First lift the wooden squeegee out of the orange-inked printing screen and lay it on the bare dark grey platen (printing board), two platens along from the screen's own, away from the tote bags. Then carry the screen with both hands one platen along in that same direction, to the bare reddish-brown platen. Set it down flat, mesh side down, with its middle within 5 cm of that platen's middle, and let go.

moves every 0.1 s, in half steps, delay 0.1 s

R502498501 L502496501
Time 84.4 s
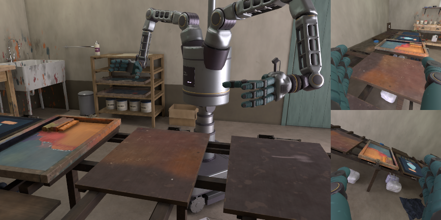C516 R420568777468507406412461527202t500381732i537616735m500616735r463616735e476455871 L580556533401507490490500600202t500620732i537383734m500383734r463383734e657450590

R502500501 L502500501
R502510501e500514500 L501508503e500514500
R501522503e500526500 L501520503e500526500
R501534503e500540500 L501534503e500538500
R501540503e500548500 L502540501e501548498
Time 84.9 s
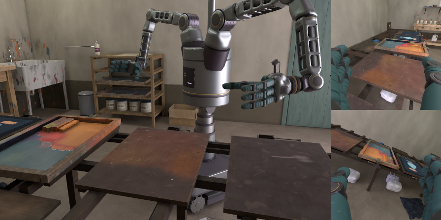C516 R420572777468507406412461527202t500381732i537616735m500616735r463616735e476460871 L580560534401507490490500600202t500620732i537383734m500383734r463383734e657454590

R502552501e497558501 L502552501e501558498
R502554501e497560501 L502552501e501558498
R502548501e499552502 L501546503e501550498
R502536501e500538500 L501534503e500538500
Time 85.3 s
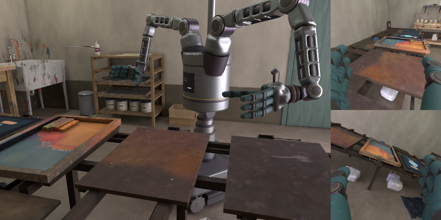C516 R420583777468507405412461527202t500381732i537616735m500616735r463616735e476471871 L580571533401507490490500600202t500620732i537383734m500383734r463383734e657466590

R501532503e500536500 L501532503e500536500
R501536503e500538500 L501536503e498538499
R501536503e500540500 L502534501e498540499
R502538501e500542500 L502536501e500542500
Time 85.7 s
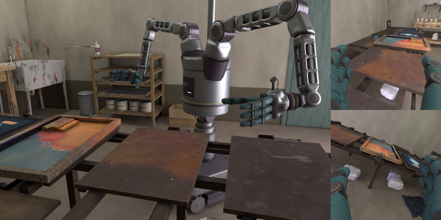C516 R420591777468507405412461527202t500381732i537616735m500616735r463616735e476479872 L579579534401507490490500600202t500620732i537383734m500383734r463383734e657473590

R502540501e500544500 L502540501e500544500
R502540501e500546500 L501540503e500544500
R501540503e498544499 L501540503e500544500
R501538503e498542499 L501536503e500542500
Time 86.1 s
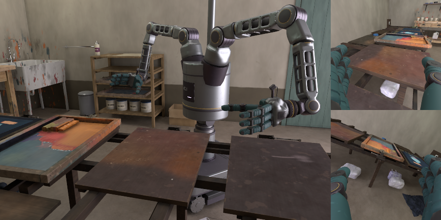C516 R420600777468507405412461527202t500381732i537616735m500616735r463616735e476488871 L580588534401507490490500600202t500620732i537383734m500383734r463383734e657482590

R500538500e500542500 L502536501e500542500
R500542500e500546500 L502540501e500546500
R502544501e500548500 L502544501e500548500
R501540503e500544500 L500538500e500544500
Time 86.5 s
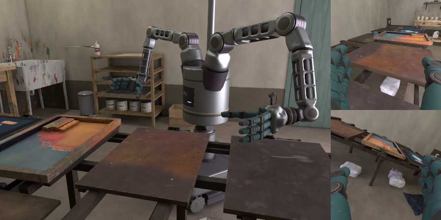C516 R420609777468507405412461527202t500381732i537616735m500616735r463616735e476497871 L580597534401507490490500600202t500620732i537383734m500383734r463383734e657491590

R502528501e501532498 L500528500e499534502
R502516501 L501514503
R502506501
L502496501
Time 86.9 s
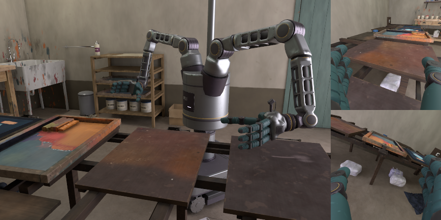C516 R420614777468507406412461527202t500381732i537616735m500616735r463616735e476501871 L579602534401507490490500600202t500620732i537383734m500383734r463383734e657496590

hold
hold
hold
L483496502501498494500t500496500i500504500m500504500r500504500
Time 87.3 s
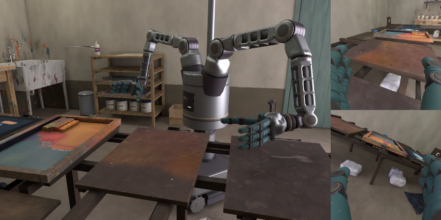C516 R420614777468507406412461527202t500381732i537616735m500616735r463616735e476501871 L580602534401507490490500600202t500620732i537383734m500383734r463383734e657496590

L460492502503498488500t500490500i500510500m500510500r500510500
L427486501504496481500t500488500i500512500m500512500r500512500
L407486504505496473500t500490500i500511500m500511500r500511500
L392484506507494469500t500492500i500509500m500509500r500509500
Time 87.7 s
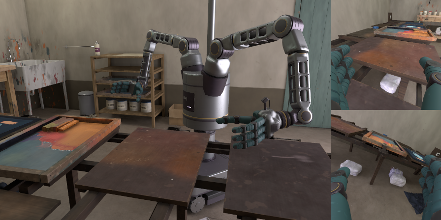C516 R420614777468507406412461527202t500381732i537616735m500616735r463616735e476501871 L569602533402516488488498599186t500609732i537395735m500395735r463395735e650483589

R501498503 L385482507506494466500t500494500i500504500m500504500r500504500
L384484508506494466500t500501500i500499500m500499500r500499500
L383484510508494467500t500499501i500503500m500503500r500503500
L385486514507494469500t500502500i500502500m500502500r500502500
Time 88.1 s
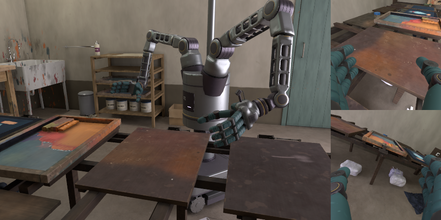C516 R420614777468507406412461527202t500381732i537616735m500616735r463616735e476501871 L545600534409538484482496598176t500604733i537400735m500400735r463400735e634463591

L385484514507496469500t500497500i500499500m500499500r500499500
L384486515506496471500t500490501i500503501m500503501r500503501
L383486517505494473500t500498499i500501500m500501500r500501500
L383488522505494473500t500498500
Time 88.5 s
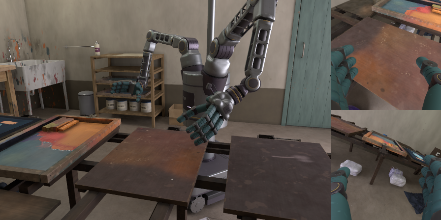C516 R420614777468507406412461527202t500381732i537616735m500616735r463616735e476501871 L521599537419556483477495597169t500600733i537402735m500402735r463402735e618450595

L385488523504494474500t500493501i500504500m500504500r500504500
L384490524504494477500t500500499i500499500m500499500r500499500
L385492525504492477500t500495500i500502500m500502500r500502500
L385490525503492479500t500504498i500498499m500498499r500498499
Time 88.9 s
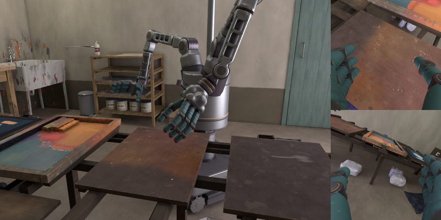C516 R420614777468507406412461527202t500381732i537616735m500616735r463616735e476501871 L497598542431570482471496596165t500597733i537404735m500404735r463404735e603444597

L384490532502494480500t500504499e441510493
L386494533501494482500t500504499e467538474
R503496499 L387494531501492482500i500499500m500499500r500499500e464548467
L390492533502492485500e438538475
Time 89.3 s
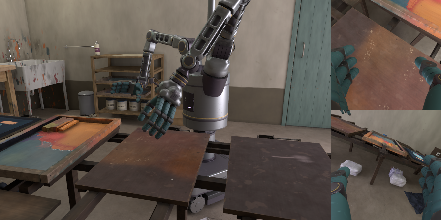C516 R420614777468507406412461527202t500381732i537616735m500616735r463616735e477501871 L473598548443580481466498594169t500600732i537403734m500403734r463403734e593449593

L387492534501494487500e412528488
L391498540500494488500e401526495
L391498543499494490500e398528500
L392498546498492492500e397528505
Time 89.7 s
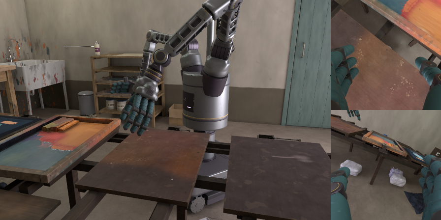C516 R420614777468507406412461527202t500381732i537616735m500616735r463616735e476501871 L450598556454586480461501592169t500600732i537402734m500402734r463402734e574455591

L393498548498492492500
L394500549499492495500
L395502552498492496500
L399504554495492497500
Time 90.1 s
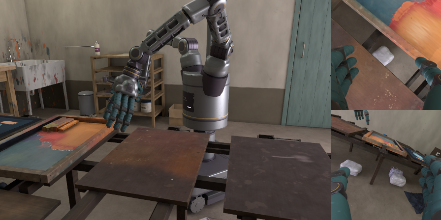C516 R420614777468507406412461527202t500381732i537616735m500616735r463616735e477501871 L428599566461589477455503589169t500600732i537402734m500402734r463402734e553462594

L399504557495492497500
L401504558496492500500
L402504561495492501500
L404506564494492503500
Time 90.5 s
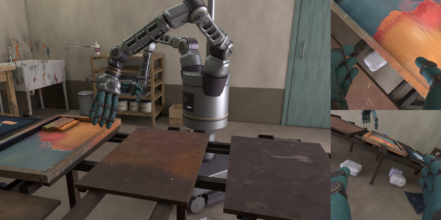C516 R420614777468507406412461527202t500381732i537616735m500616735r463616735e477501871 L406600578466590473450506586169t500600732i537402734m500402734r463402734e532469602

L406506565494492503500
L408508566492492505500
L407508568492492505500
L409508572491492507500
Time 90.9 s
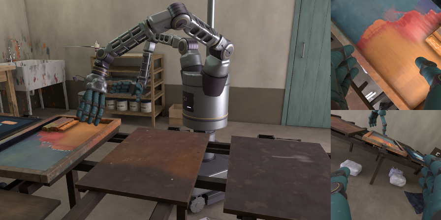C516 R420614777468507406412461527202t500381732i537616735m500616735r463616735e477501871 L386602592468589468444509583169t500600732i537402734m500402734r463402734e513477614

L411508573490494508500
L413510574489494510500
L414512575488492512500
L415512578487492513500
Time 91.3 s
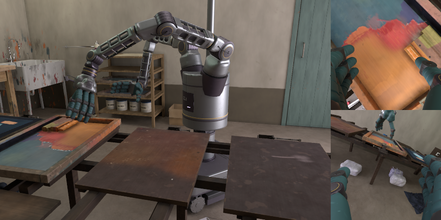C516 R420614777468507406412461527202t500381732i537616735m500616735r463616735e477501871 L367604608467586462439512578169t500600732i537402734m500402734r463402734e496487631

L419512578487494513500
L424510574489494515500
L433508567490494513500
L449506551491496511500
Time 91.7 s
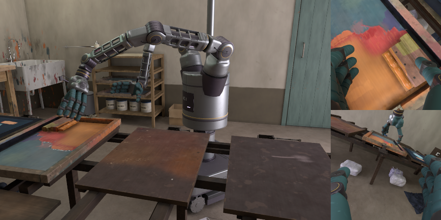C516 R420614777468507406412461527202t500381732i537616735m500616735r463616735e477501871 L351607624465582454433513573169t500600732i537402734m500402734r463402734e484499650

L466504534492500509500
L484500511
L496498500
hold
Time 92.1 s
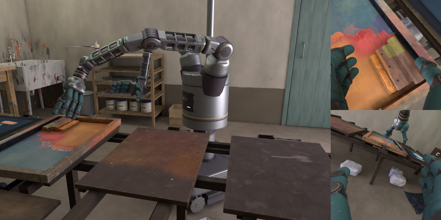C516 R420614777468507406412461527202t500381732i537616735m500616735r463616735e477501871 L344608630463578450431513572169t500600732i537402734m500402734r463402734e481503657

L502498497501500503500
hold
L503496499
L502498497
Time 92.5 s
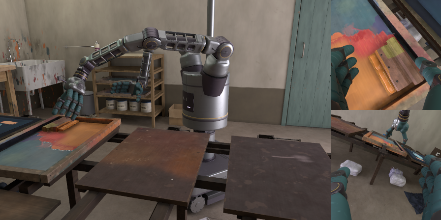C516 R420614777468507406412461527202t500381732i537616735m500616735r463616735e477501871 L344608630462578450431512572169t500600732i537402734m500402734r463402734e481502657

L499508486
L495522474
L490536466
L488540465500498500500
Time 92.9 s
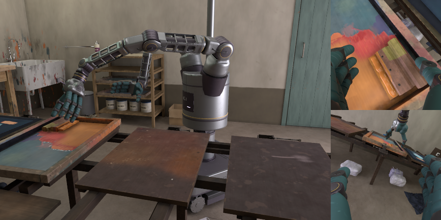C516 R420614777468507406412461527202t500381732i537616735m500616735r463616735e477501871 L342613625463578450431513572169t500600732i537402734m500402734r463402734e481509657

L492536474
L495528485
L500520493
L505518496498500503500t500496500i500503500m500503500r500503500
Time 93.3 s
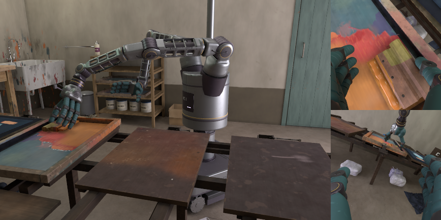C516 R420614777468507406412461527202t500381732i537616735m500616735r463616735e477501871 L340620622463579450431512571169t500599732i537402734m500402734r463402734e479517659

L514516499499496502500t500499500i500509500m500509500r500509500
L524512503498490499500i500501500m500501500r500501500
L532502505498484499500t500494502i500501501m500501501r500501501
L537498508498480499500t500485502i500503501m500503501r500502501
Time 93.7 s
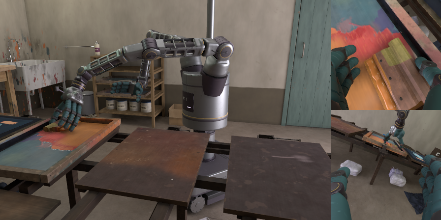C516 R420614777468507406412461527202t500381732i537616735m500616735r463616735e477501871 L344623622466578448426512566165t500599732i537406735m500406735r463406735e479517660

L538498506500480500500t500477503i500509502m500509502r500509502
L538496506500480500500t500479501i500509501m500509501r500509501
L537496503499480497500t500482501i500509501m500509501r500510501
L537498508499480497500t500488499i500507500m500507500r500508500
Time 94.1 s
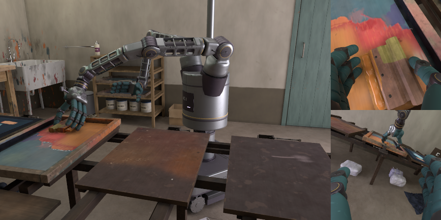C516 R420614777468507405412461527202t500381732i537616735m500616735r463616735e477501871 L351623623473578443417512555133t500577734i537415736m500415736r463415736e479515661

L531498507501482498500t500491499i500507500m500507500r500507500
L527498505500486500500i500506499m500506499r500507499
L518498501500490500500t500498499i500503499m500503499
Lt500502499r500506499
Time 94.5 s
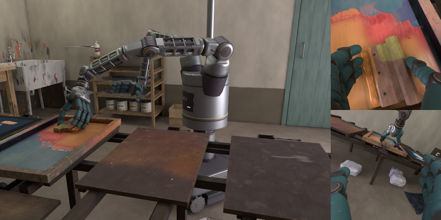C516 R420614777468507405412461527202t500381732i537616735m500616735r463616735e477501871 L356623624479578440412512546122t500573733i537423735m500423735r463417735e479515663

Lt500503499r500506500
hold
Lr500503500
L503496502t500499500r500501500
